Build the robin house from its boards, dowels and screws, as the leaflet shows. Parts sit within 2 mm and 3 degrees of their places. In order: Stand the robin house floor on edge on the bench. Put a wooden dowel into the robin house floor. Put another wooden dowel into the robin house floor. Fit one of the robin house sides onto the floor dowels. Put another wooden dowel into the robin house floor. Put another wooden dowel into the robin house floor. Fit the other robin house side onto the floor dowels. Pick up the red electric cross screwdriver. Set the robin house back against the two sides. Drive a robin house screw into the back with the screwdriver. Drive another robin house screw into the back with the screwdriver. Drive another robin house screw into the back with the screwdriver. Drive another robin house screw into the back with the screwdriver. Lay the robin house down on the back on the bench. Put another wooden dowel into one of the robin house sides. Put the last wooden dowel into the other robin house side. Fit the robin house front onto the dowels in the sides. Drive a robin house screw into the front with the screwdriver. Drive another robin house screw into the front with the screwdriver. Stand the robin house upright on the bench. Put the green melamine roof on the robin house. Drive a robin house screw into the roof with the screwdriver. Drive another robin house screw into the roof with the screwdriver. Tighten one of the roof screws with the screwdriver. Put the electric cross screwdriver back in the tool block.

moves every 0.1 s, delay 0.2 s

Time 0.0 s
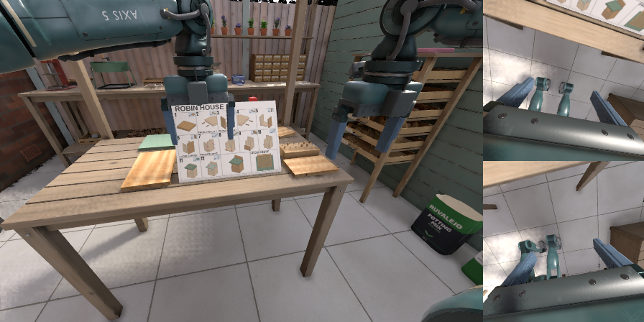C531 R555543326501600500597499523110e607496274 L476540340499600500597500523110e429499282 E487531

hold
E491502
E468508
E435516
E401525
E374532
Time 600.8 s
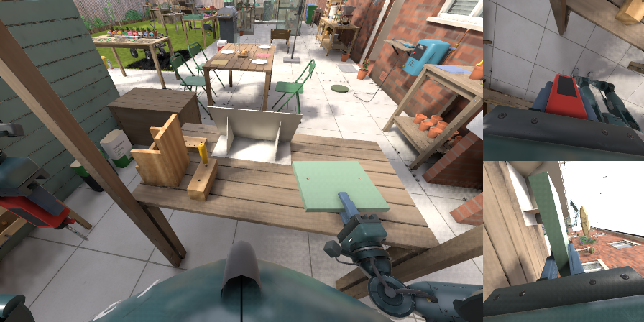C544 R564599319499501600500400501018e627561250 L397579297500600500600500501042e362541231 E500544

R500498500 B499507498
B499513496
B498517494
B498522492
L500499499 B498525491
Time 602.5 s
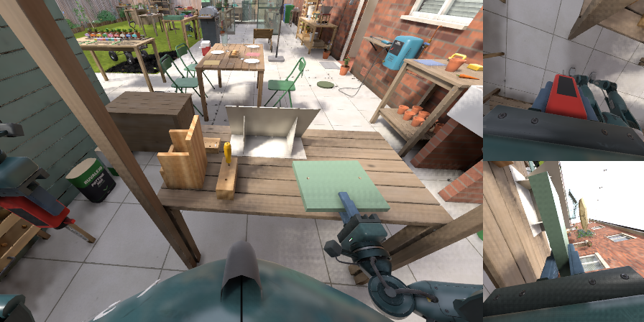C544 R564599319499501600500400501018e628561250 L397579297500600500600500501042e363541231 E500544

B498526491
B498522492
B498518494
B498513496
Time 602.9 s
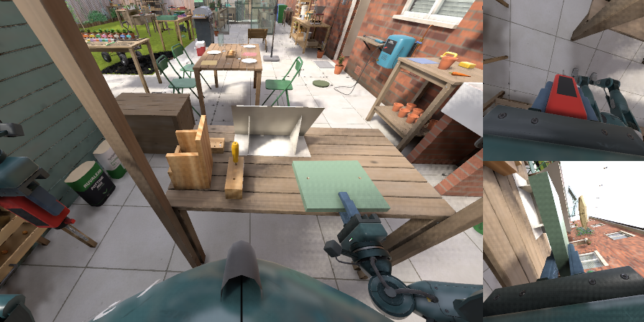C544 R564599319499501600500400501018e628561250 L397579297501600500600499501042e363541231 E500544

B499508497
hold
B500502498
B500505497
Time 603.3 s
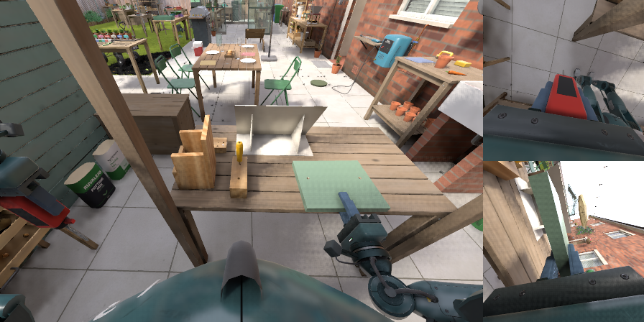C544 R564599319499501600500400501018e628561250 L397580297501600500600499501042e363541231 E500544

B499510494
B499515490
B498519487
B498523485
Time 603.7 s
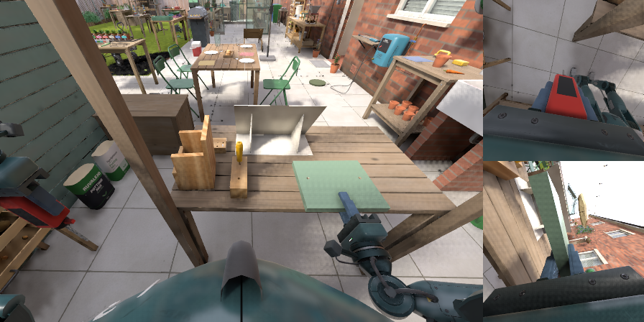C544 R564599319499501600500400501018e627561250 L397579297500600500600500501042e362541231 E500544

B498526483
B498529481
B498531479
B497534478
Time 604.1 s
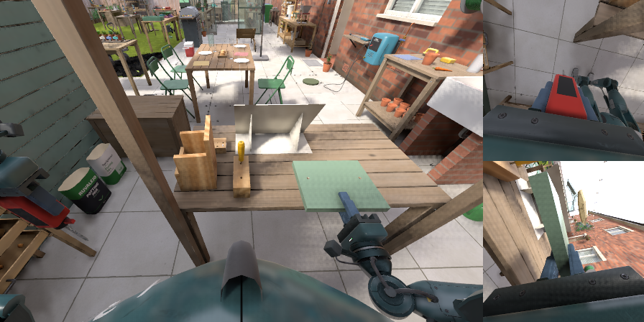C544 R564599319499501600500400501018e627561250 L397579297500600500600500501042e362541231 E500544

B497536476
B497538475
B498539474
B498539474
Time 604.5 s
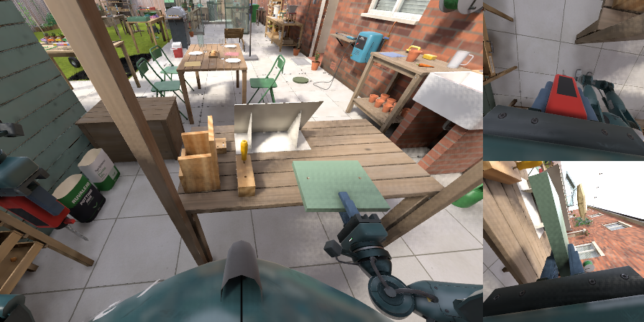C544 R564599319499501600500400501018e627561250 L397579297500600500600500501042e362541231 E500544

B497540473
B497540473
B497539474
B497537475
